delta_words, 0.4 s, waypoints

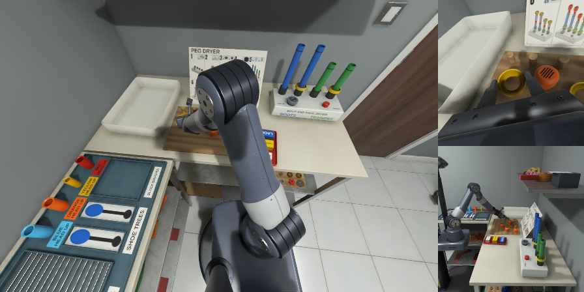R -175 577 574, -32 56 76, 92 0 39, 57. Base. Head 0 56. Camera 643, 0 83 56, 100 0 0

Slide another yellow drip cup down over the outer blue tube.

R right 117 up 107 away 37 cw 3 close 5 B500500500
